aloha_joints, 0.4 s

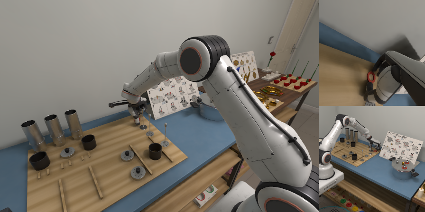R joints -6 44 84 -60 39 56, 793 -13 8, -7 -15 -99, 91 -42 0, 28, tips 23 32 155, 23 101 156, 9 62 105, -14 57 93, -31 55 84. Torso joints 527. Base. Camera 79 341 571, 70 -51 -50, -58 -82 2
[-0.101, 0.760, 1.462, -1.049, 0.674, 0.972, 0.21, 0.023, 0.032, 0.155, 0.023, 0.101, 0.156, 0.009, 0.062, 0.105, -0.014, 0.057, 0.093, -0.031, 0.055, 0.084, 0.527, 0.000, 0.000, 0.000]

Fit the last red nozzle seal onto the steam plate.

[-0.101, 0.760, 1.462, -1.049, 0.674, 0.971, 0.13, 0.024, 0.040, 0.155, 0.025, 0.094, 0.156, 0.009, 0.062, 0.105, -0.014, 0.057, 0.093, -0.030, 0.055, 0.084, 0.527, 0.000, 0.000, 0.000]
